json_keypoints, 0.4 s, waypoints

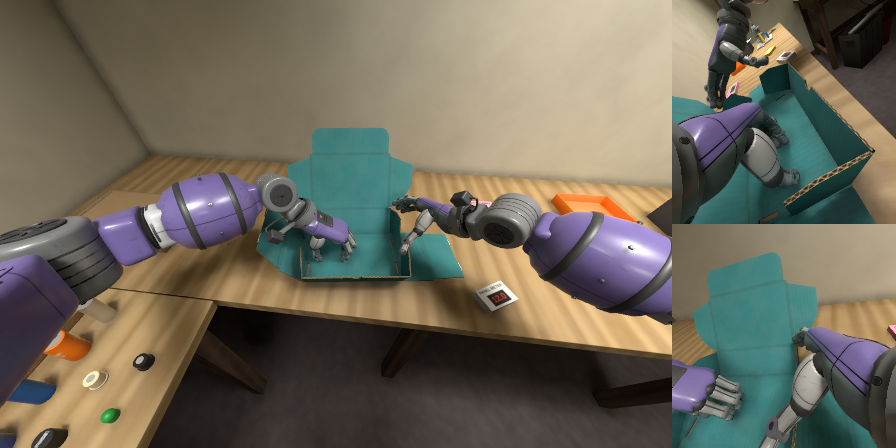R 525 -140 85, 3 72 -70, 99 -13 -9, 96, tips 15 -36 106, 21 130 107, 4 131 108, -13 131 105. L 490 9 17, 0 0 -100, -5 100 0, 42, tips 16 -17 124, 21 -72 125, 4 -75 125, -12 -78 121. Base. Head 0 46. Camera 161 0 474, 69 0 -72, 0 -100 0
{"right": {"points": [521.3, -225.4, 168.8, 467.4, -132.0, 90.4, 581.9, -147.2, 79.5], "thumb": [15.0, -36.0, 106.2], "index": [21.2, 130.1, 106.9], "middle": [3.8, 130.6, 108.2], "ring": [-12.7, 130.6, 105.0]}, "left": {"points": [489.1, 9.1, 137.1, 487.8, 39.7, 17.0, 491.2, -22.4, 17.2], "thumb": [16.1, -16.6, 124.1], "index": [20.9, -72.5, 124.9], "middle": [4.5, -75.2, 125.0], "ring": [-12.4, -77.7, 121.4]}, "base": [0.0, 0.0, 0.000], "head": [-0.001, 0.804]}

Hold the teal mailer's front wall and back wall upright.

{"right": {"points": [511.0, -219.2, 156.4, 456.1, -126.0, 78.5, 570.6, -140.7, 66.7], "thumb": [15.4, -35.8, 106.5], "index": [21.2, 130.1, 106.3], "middle": [3.8, 130.9, 108.1], "ring": [-12.7, 130.1, 104.3]}, "left": {"points": [488.2, 11.5, 122.5, 486.4, 40.9, 1.9, 489.7, -22.6, 3.2], "thumb": [15.1, -18.1, 124.0], "index": [21.0, -75.6, 125.5], "middle": [4.4, -76.7, 125.6], "ring": [-12.4, -77.5, 121.4]}, "base": [-0.8, 0.0, 0.000], "head": [0.000, 0.804]}
